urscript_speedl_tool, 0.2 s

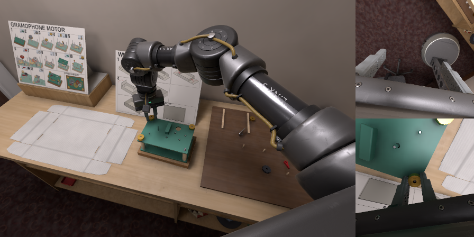R -111 535 486, 0 100 0, -95 0 -31, 23. L -510 337 23, 0 100 0, 96 0 29, 110. Base. Head -17 48. Camera 648, 0 75 67, 100 0 0

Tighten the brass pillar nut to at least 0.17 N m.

speedl(in_tool([0.000, 0.000, 0.000, 0.00, 0.00, 0.01]), a=5) # right
rq_move(179) # right
speedl(in_tool([0.000, 0.000, 0.000, 0.00, 0.00, 0.00]), a=5) # left
rq_move(0) # left
set_base([0.000, 0.000, 0.00])
set_head([0.00, 0.00])
